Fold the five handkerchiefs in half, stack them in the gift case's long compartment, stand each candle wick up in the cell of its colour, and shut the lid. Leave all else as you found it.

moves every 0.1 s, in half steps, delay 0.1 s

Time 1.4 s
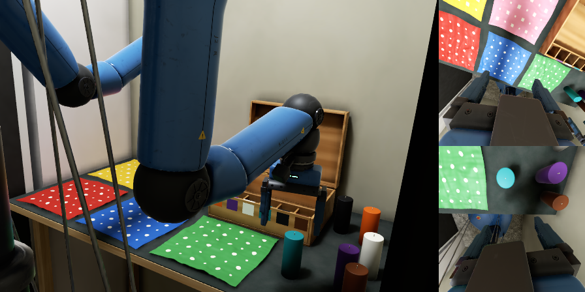C516 R539589421500600500595500468094e486545363 L459559519500600500595500468094e420526454

hold
B502501498
B507502494
B514504489
B520507483
B525509478
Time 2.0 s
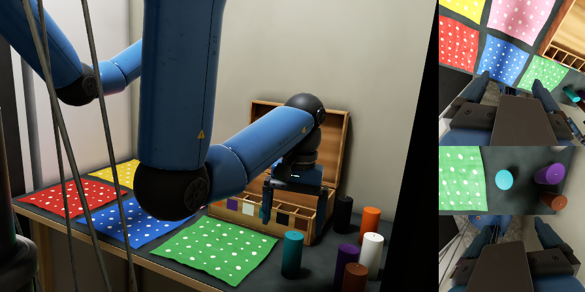C516 R540589422500600500594500465094e486545365 L463559522500600501594500465094e422526457

B529509475
B532510474
B533510473
B532510472
B530509473
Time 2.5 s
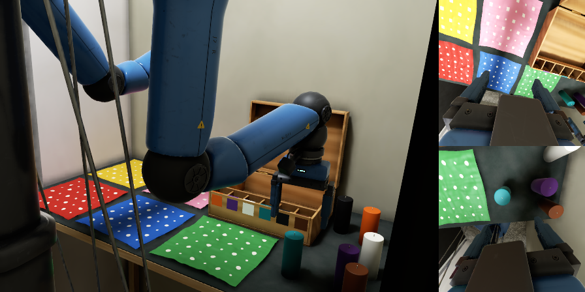C516 R545589430500600500590500456094e486545377 L479559537500600500590500456094e431526475

B527509477
B522507481
B517505485
B511503491
B504502496
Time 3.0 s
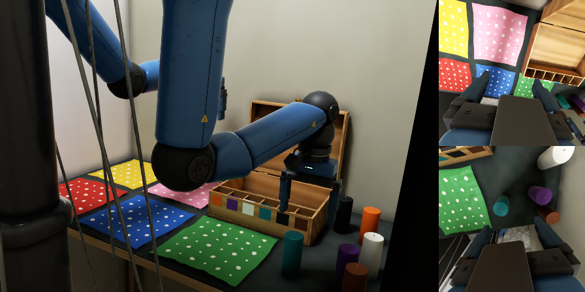C516 R551590435500600500586500450094e487545387 L492560547500600500586500450094e441526490

hold
hold
hold
hold
hold
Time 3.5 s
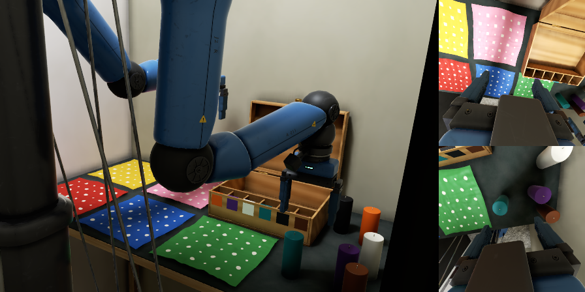C516 R550589434500600500586500449094e487545388 L492559546500600500586500449094e441526491

R498500506500492500500 L501508493500508500500
R491500508500484500494 L496512479500516500494
R484500510500476500500 L495518465500524500500
R482500514500470500489 L492522455500530500489
R480502515500466500500 L490524451500534500500
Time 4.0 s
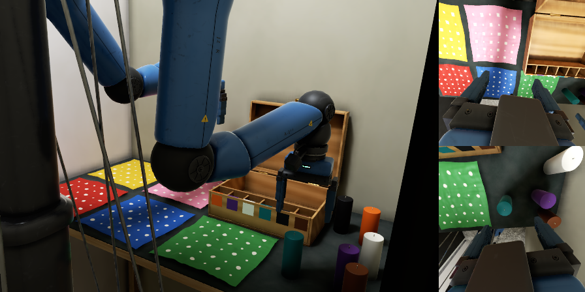C516 R548590437500600500593500462090e487545388 L492563541500600500578500438092e440529488

R481502518500466500495 L492524453500534500494
R482502519500466500500 L492524455500534500500
R482502519500466500496 L490522454500534500496
R481502518500468500500 L490522451500534500500
R482500516502468501496 L490522451499532502496
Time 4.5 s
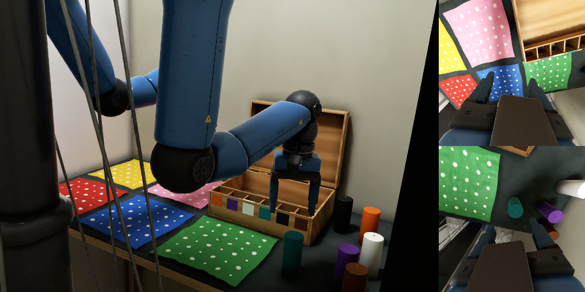C516 R543590442500600499600500494074e487545386 L490569528500600501553500416075e434536478

R482500516502466501500 L492524453499532502500
R481502518500466500495 L493524454500534500495
R481502518500466500500 L492524453500534500500
R481500518500466500496 L490524454500534500496
R481500518500466500500 L490524454498534499500
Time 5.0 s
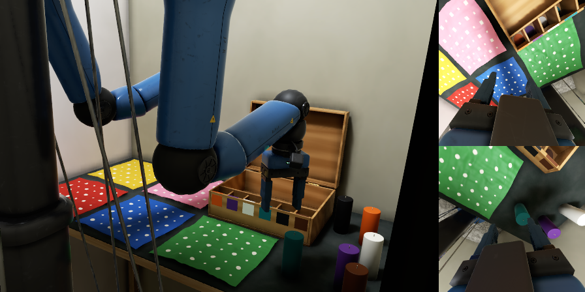C516 R538591446500600500596500527061e488545385 L487576515500600501524501403062e427540469

R482502516500466500496 L490524454498532499496
R482502516502468501500 L492524453500532500500
R481502518502468501495 L493524454500534500495
R481500518500466500500 L493524454500534500500
R482500516500466500496 L492524453499534502496
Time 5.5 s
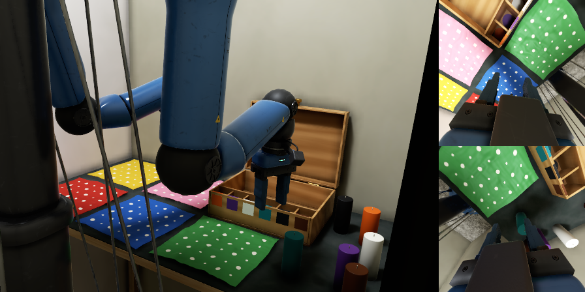C516 R532591451500600500583500556052e489545385 L485583502500600500491500400053e420543461

R482502516500466500500 L490524454499534502500
R481502518500466500496 L490524454500534500496
R481502518500468500500 L492524453500532500500
R482502516500468500500 L492524455500532500500
R484500513500474500500 L493520464498526499500
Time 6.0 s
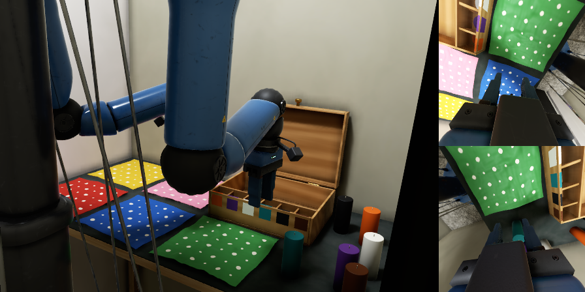C516 R527592456501600500561500579044e491545386 L483590489500600500460500408045e413545455

R490500510500482500500 L496512473498518499500
R495500506502490501500 L498506486500510500500
R499500502502496501497 L500502497500504500497
R500500500500500500500
hold
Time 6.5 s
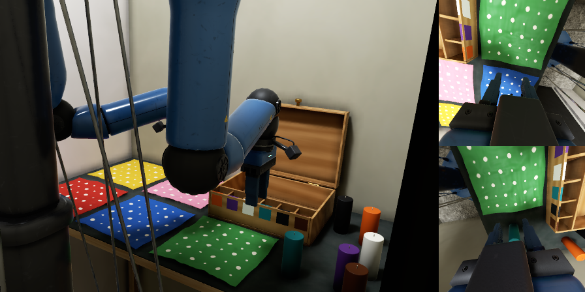C516 R525592458500600500550500586044e492545386 L482592485500600500449500414045e409545452

hold
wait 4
L501498498
hold
hold
hold
